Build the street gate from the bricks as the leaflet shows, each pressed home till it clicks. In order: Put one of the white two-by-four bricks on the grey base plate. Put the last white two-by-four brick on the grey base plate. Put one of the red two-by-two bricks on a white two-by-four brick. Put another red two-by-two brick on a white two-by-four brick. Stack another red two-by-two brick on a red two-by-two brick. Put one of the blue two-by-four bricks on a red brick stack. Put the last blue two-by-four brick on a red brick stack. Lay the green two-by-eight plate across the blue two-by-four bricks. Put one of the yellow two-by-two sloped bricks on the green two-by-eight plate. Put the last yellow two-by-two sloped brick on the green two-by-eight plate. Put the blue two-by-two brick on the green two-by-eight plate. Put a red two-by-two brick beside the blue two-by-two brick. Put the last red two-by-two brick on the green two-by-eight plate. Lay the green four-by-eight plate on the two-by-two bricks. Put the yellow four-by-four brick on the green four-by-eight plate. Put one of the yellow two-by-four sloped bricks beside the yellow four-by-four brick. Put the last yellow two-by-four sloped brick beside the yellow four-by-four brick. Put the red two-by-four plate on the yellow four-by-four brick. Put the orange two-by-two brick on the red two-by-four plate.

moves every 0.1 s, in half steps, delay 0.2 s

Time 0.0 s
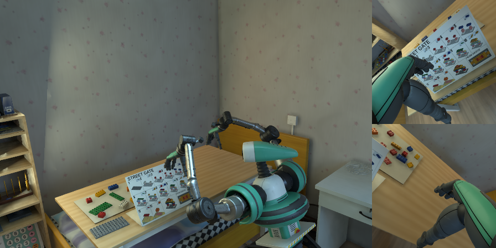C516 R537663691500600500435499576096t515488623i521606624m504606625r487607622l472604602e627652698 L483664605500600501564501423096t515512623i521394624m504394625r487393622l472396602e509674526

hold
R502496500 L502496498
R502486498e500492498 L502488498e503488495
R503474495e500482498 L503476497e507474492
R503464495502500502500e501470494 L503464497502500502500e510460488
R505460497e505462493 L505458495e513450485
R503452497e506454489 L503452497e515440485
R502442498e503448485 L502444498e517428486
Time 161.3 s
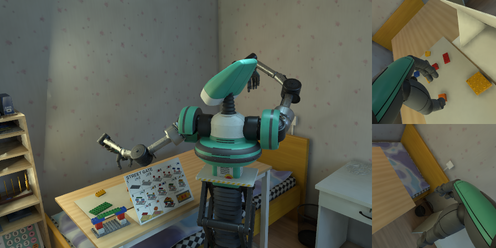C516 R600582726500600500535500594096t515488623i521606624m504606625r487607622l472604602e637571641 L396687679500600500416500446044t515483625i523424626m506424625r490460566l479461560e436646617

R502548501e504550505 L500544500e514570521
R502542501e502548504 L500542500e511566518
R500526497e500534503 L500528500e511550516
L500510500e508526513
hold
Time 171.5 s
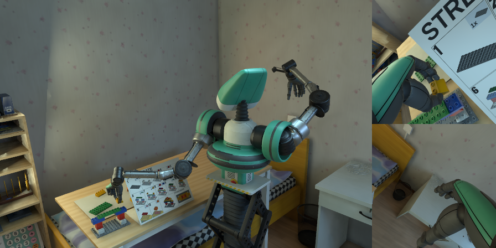C516 R660592700500600500569500572096t515488623i521606624m504606625r487607622l472604602e661582608 L398710617499600500559501419026t515473624i523432625m507432625r490457556l478458551e491668610

hold
hold
hold
hold
L500508498503496497500
L503516495505494495500e498506510
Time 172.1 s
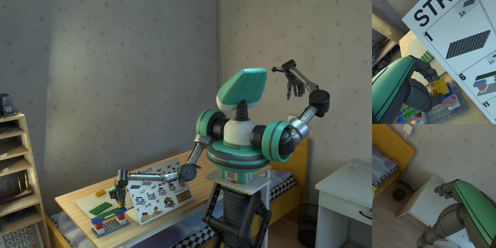C516 R660592701500600500569500572096t515488623i521606624m504606625r487607622l472604602e661582608 L400711615500600500561500421026t515473624i523432625m507432625r490457556l478458551e494670611

L503514497505494497500e499508512
hold
L500500500
hold
hold
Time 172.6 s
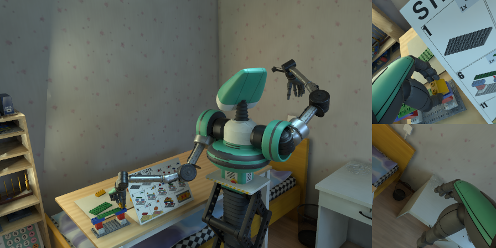C516 R660592701500600500569500572096t515488623i521606624m504606625r487607622l472604602e661582608 L401713614501600503564501423026t515473624i523432625m507432625r490457556l478458551e494671612

L500502498500502498500
L501504496503504497500e488496507
L500506498503502497500e487500511
L500506500e492504515
L498504500e493504511
L497502497e494502509
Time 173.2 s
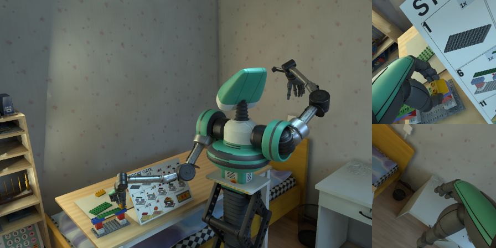C516 R660592701500600500569500572096t515488623i521606624m504606625r487607622l472604602e661582608 L401715614503600504563501422026t515473624i523432625m507432625r490457556l478458551e492671614

hold
L499502498
L499506498i499513496m498513495
L500510500
L500512500
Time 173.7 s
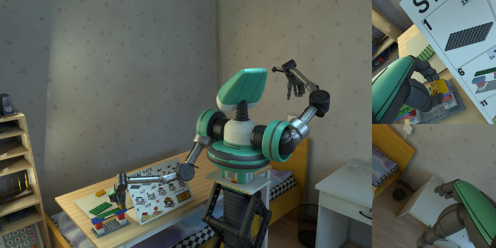C516 R660592701500600500569500572096t515488623i521606624m504606625r487607622l472604602e661582608 L400715614503600504563501422026t515473624i523432625m507432625r490457556l478458551e491671615

Lt504473490
Lt504471489i498513496m500513495
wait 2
L500506500i499514496
L500502500
L501500502
L503500503
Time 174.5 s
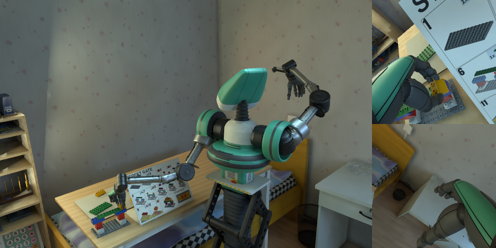C516 R660592701500600500569500572096t515488623i521606624m504606625r487607622l472604602e661582608 L400715614503600504563502422026t515473624i524433625m506432624r490457556l478458551e491671615

L503502503500502500500
hold
L500502500
L496502499
hold
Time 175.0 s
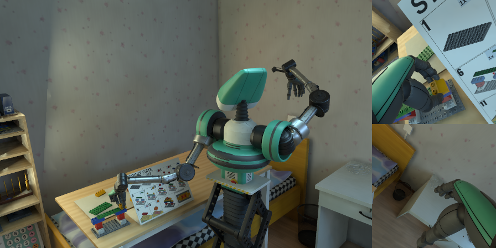C516 R660592701500600500569500572096t515488623i521606624m504606625r487607622l472604602e661582608 L401715614503600504562502422026t516473624i524432625m506432624r490457556l478458551e491671615

L497504497
L499508498
L498510500
L500512500
hold
hold
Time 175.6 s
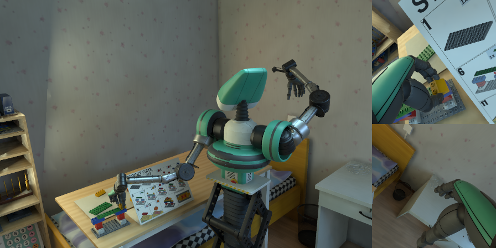C516 R660592701500600500569500572096t515488623i521606624m504606625r487607622l472604602e661582608 L400715614503600504562502422026t516473624i524432625m506432624r490457556l478458551e491671615

L500506500
L500502500
L500502500
L500502502500504500500t502471489
hold
hold
